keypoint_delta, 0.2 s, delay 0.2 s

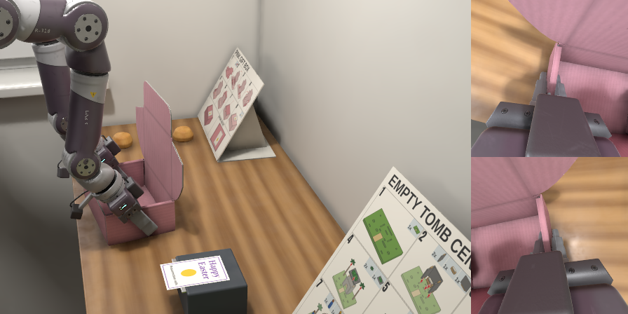R -178 795 1206, 52 82 23, 40 1 -92, 14. L -257 796 1400, 51 83 22, 41 -1 -91, 14. Base. Camera 1673, 1 46 89, 100 -1 0

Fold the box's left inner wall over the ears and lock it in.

R497504499497497516511496487 L490504496513495488501495517 B500500500
